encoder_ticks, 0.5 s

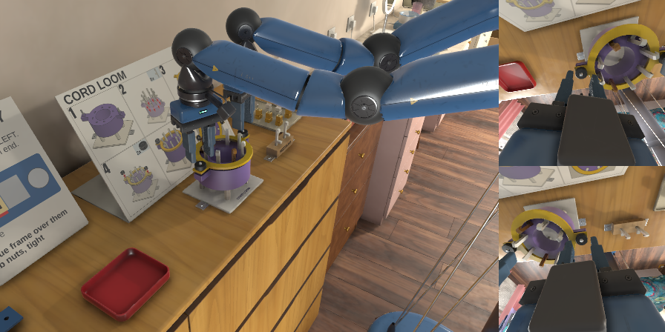R joints -20 57 52 0 -109 37, 679 3 1177, 0 0 -100, -29 -96 0, 33. L joints -5 63 41 0 -104 -37, 734 160 1177, -1 0 -100, -66 -75 0, 33. Torso joints 831. Camera 464 869 1676, 18 -80 -58, -97 -23 2
1819,2699,2642,2047,804,2469,33,1993,2762,2514,2048,865,1632,33,831

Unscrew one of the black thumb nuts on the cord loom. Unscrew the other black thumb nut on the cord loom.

1818,2694,2622,2046,828,2917,33,1994,2751,2504,2051,890,1181,33,831
